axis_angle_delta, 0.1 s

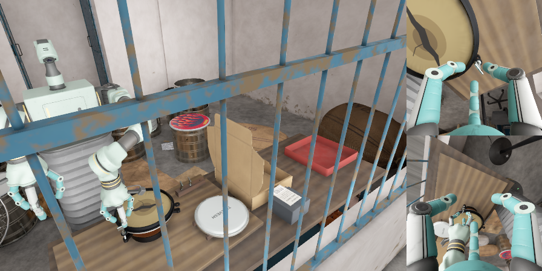R 611 -164 366, 0 0 -100, -99 11 0, 74, tips 0 -45 146, 39 22 147, -39 22 147. L 597 24 181, 0 1 -100, 100 -6 0, 39, tips 0 27 147, 24 -14 147, -24 -14 147. Base. Camera 1303 -79 822, -74 49 -46, 57 82 -6

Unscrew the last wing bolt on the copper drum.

right position: 0.0 0.0 0.0; gripper: 7.4; thumb: 0.0 0.0 0.0; index: 0.0 0.1 0.0; middle: 0.0 0.1 0.0
left position: 0.3 0.0 -1.5; rotation: -0.07 -1.00 0.05 0.3; gripper: 2.4; thumb: 0.0 -0.4 -0.1; index: -0.5 0.3 -0.1; middle: 0.4 0.3 -0.1
base: 0.0 0.0 0.0
